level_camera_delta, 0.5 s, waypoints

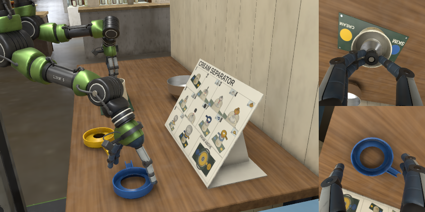R -95 485 699, 0 100 1, -80 0 59, 126, tips 0 -76 145, 12 74 147, -12 74 146. L -242 400 1375, 1 100 0, -43 0 90, 26, tips 0 23 145, 12 -21 146, -12 -20 147. Base. Camera 545, -1 39 92, 100 4 0

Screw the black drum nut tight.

R500500500t500501500i500499499m500500500 L500500499500619501483t500491497i500508498m500509497 B500500500
